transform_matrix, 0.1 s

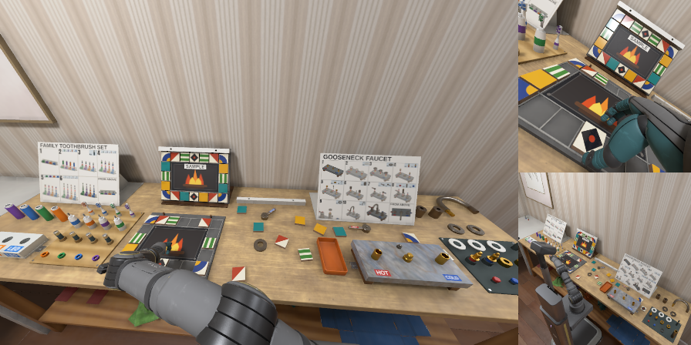R 323 524 43, 4 23 -97, 100 -9 2, 54, tips 13 7 105, 18 72 105, 3 76 105. Base. Camera 28 166 615, 83 5 -55, 7 -100 0
matrix: 0.087 0.995 0.039 0.323 0.968 -0.094 0.235 0.524 0.237 0.017 -0.971 0.043; gripper: 0.054; thumb: 0.013 0.007 0.105; index: 0.018 0.072 0.105; middle: 0.003 0.076 0.105
base: 0.000 0.000 0.000

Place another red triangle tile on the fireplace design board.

matrix: 0.087 0.995 0.039 0.322 0.967 -0.094 0.235 0.479 0.237 0.017 -0.971 0.074; gripper: 0.053; middle: 0.003 0.072 0.105
